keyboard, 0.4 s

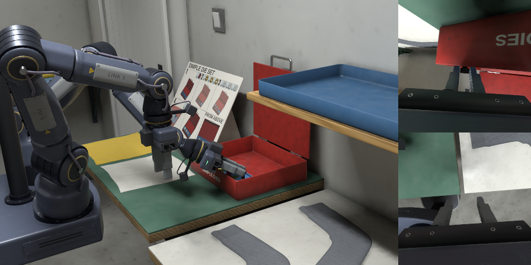R -122 492 1166, 0 100 0, 47 0 -88, 47. L 84 588 1360, 88 47 -4, 3 3 100, 18. Base. Camera 1514, -2 32 95, 100 6 0

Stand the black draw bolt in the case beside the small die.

L> f6 x18
